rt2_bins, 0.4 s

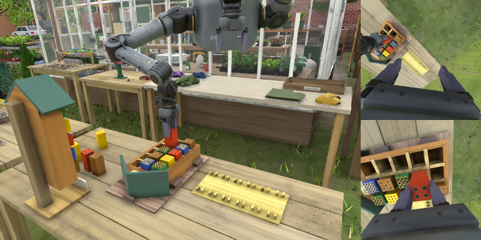R 340 -314 174, 0 0 -100, -82 58 0, 43. L 318 -40 527, 0 0 -100, 0 100 0, 94. Base. Camera 1383 -300 657, -93 3 -38, 5 100 -5

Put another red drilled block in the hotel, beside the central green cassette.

0 128 128 113 128 128 128 164 128 128 128 128 128 128 0 128 128 128
